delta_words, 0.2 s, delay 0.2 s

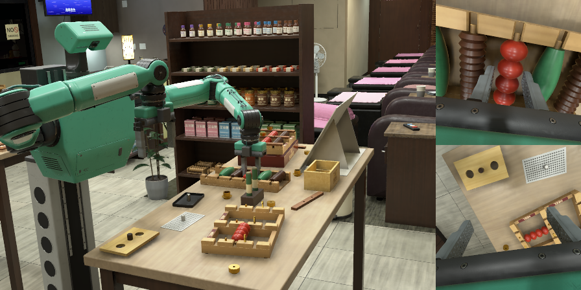R -184 337 1356, 0 100 0, 58 0 81, 110. L 98 569 1823, 0 100 0, 89 0 -45, 41. Base. Camera 608, -1 24 97, 100 5 0

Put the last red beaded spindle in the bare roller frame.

R right 0 L left 1 up 1 tipaway 0 close 40 B500500500
